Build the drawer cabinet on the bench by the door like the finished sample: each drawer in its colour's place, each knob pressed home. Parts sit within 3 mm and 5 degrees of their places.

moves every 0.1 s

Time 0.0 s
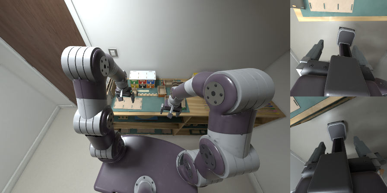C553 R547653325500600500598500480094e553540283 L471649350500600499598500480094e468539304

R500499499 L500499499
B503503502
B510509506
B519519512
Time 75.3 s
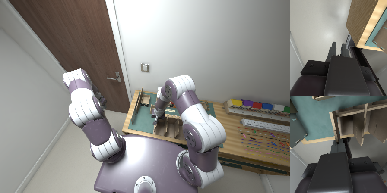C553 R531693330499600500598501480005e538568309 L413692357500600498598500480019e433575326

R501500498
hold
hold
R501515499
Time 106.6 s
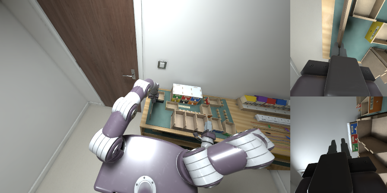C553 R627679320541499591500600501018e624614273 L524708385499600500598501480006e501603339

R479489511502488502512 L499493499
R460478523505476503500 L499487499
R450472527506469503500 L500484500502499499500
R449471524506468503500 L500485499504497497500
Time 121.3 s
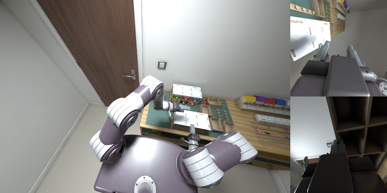C553 R606703324522499598501600501006e615639276 L583663339595531500530408475060e512580321

hold
hold
R499499499500500500500
hold
R499499499500500500512
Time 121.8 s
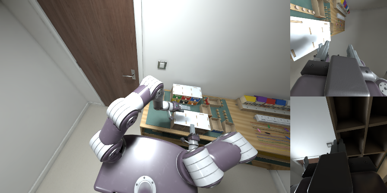C553 R606703324522499598501600501006e615639276 L583663339595531500530408475060e512580321

hold
hold
hold
hold
hold
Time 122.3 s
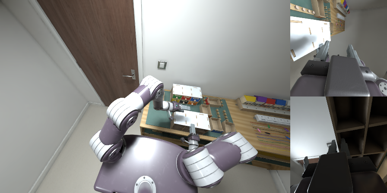C553 R606703323522499598501600501018e615639276 L583663339595531500530408475060e512580321

R496500487
R494501475499501500500
R498501473494501497500
R505500479489501494503
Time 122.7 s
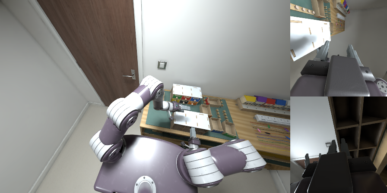C553 R605703315523503597503600496018e617639265 L583663339595531500530408475060e512580321

R512500487482500490500
R518500492476500487500
R521500494473499486500
R522499493473498486500
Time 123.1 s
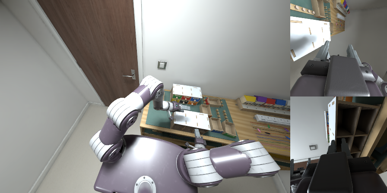C553 R613704312526532591521590462021e622624262 L583663339595531500530408475060e512581321

R522498492474497486500
R521498492474496486500
R521497492475496487500
R521495493476495488500
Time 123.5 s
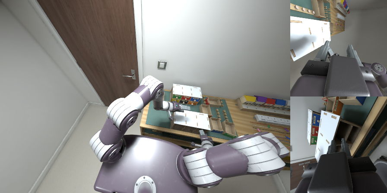C553 R623703308530558576539565435021e622605268 L583663339595531500530408475060e512580321

R521495494477495489500
R521494495478495489500
R521494496479495489500
R520493496479495490500
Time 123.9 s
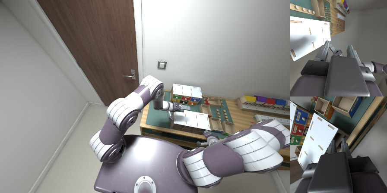C553 R632702306535575557553535422021e618591275 L583663339595531500530408475060e512580321

R519493497480495492500
R519493497481495493500
R521494495480495493500
R522495493480495493500
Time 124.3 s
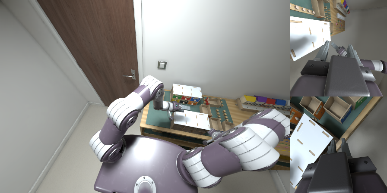C553 R641700304539585536561506421021e613582280 L583663339595531500530408475060e512580321

R520496496482495496500
R517497501485493498500
R513498508488491501500
R511500512491489503500
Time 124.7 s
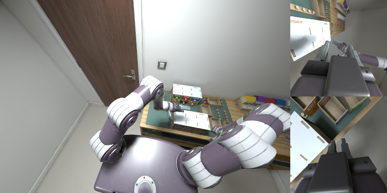C553 R647699306536590523570490429021e612579284 L583663339595531501530408475060e512580321

R510503511492489504500
R511505510491488504500
R511506509491487504500
R512507509492487504500
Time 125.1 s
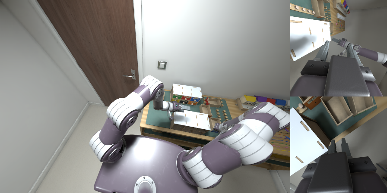C553 R652702310527595517582486445021e614581287 L583663339595531501530408475060e512580321

R512507508493489504500
R510506505494491503500
R508507505496491503500
R510510507496489503500
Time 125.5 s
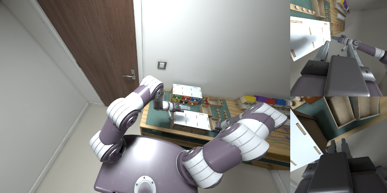C553 R657706313519597512590487459021e617586289 L583663339595531501530408475060e511580321

R514514509495488504500
R516516510497489504500
R515517512502490504500
R509516518509492504500
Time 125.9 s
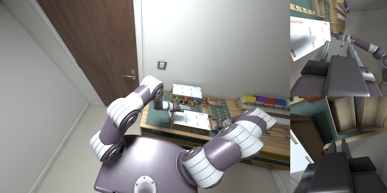C553 R664713318511598514596493474021e621597290 L583663339595531501530408475060e511580321

R504514524514494504500
R503512524516495502500
R504511520514496500500
R503506512509498499500
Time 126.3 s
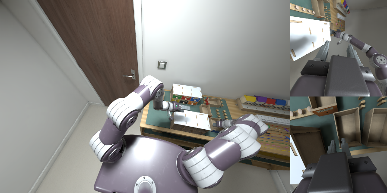C553 R666719327506594532598500480021e623609288 L583663339595531501530408475060e511580321

R501502503504500499500
hold
hold
hold
hold
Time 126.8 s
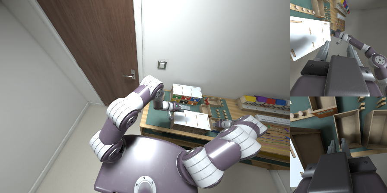C553 R666720328507594534598500480021e623610288 L583663339595531500530408475060e511580321

hold
hold
R498498499
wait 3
R497511494
